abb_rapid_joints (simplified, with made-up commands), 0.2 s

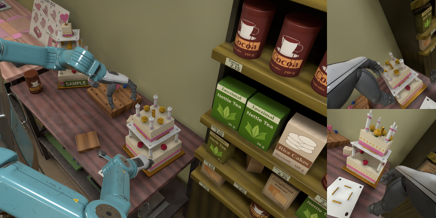R joints 73 50 -107 110 19 -38 91, 455 -147 118, -6 27 -96, 98 20 0, 72, tips 15 3 124, 21 89 125, 4 91 125. L joints 62 18 -59 117 25 -104 77, 487 31 316, 5 -17 -98, -99 -11 -3, 70, tips 15 -4 125, 24 -89 126, 7 -89 125. Torso joints 301. Base. Camera 247 -720 1007, 35 64 -68, 89 -46 3
T_ROB_R: MoveAbsJ [72.8,49.7,-107.2,109.7,19.4,-37.7,90.9], v10, fine, tool0;
T_ROB_R: g_MoveTo 71.7;
T_ROB_R: Set_thumb [15.4,2.9,124.4];
T_ROB_R: Set_index [21.0,88.5,125.1];
T_ROB_R: Set_middle [4.1,90.5,125.4];
T_ROB_L: MoveAbsJ [61.8,18.3,-59.2,116.9,24.6,-103.7,77.3], v10, fine, tool0;
T_ROB_L: g_MoveTo 70.0;
T_ROB_L: Set_thumb [15.1,-4.3,124.6];
T_ROB_L: Set_index [24.1,-89.2,125.6];
T_ROB_L: Set_middle [6.7,-89.4,125.5];
Set_torso [301.3];
Set_base [0.0,0.0,0.0];

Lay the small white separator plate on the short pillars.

T_ROB_R: MoveAbsJ [70.1,46.0,-108.3,105.7,17.4,-33.1,87.8], v200, fine, tool0;
T_ROB_R: g_MoveTo 70.8;
T_ROB_R: Set_thumb [15.4,3.9,124.4];
T_ROB_R: Set_index [21.0,89.5,125.1];
T_ROB_R: Set_middle [4.1,89.5,125.4];
T_ROB_L: MoveAbsJ [55.3,16.8,-63.5,121.9,15.9,-109.4,87.9], v300, fine, tool0;
T_ROB_L: g_MoveTo 70.3;
T_ROB_L: Set_thumb [15.2,-3.8,124.5];
T_ROB_L: Set_index [24.1,-89.4,125.6];
T_ROB_L: Set_middle [6.6,-89.7,125.5];
Set_base [-0.1,-0.1,0.0];
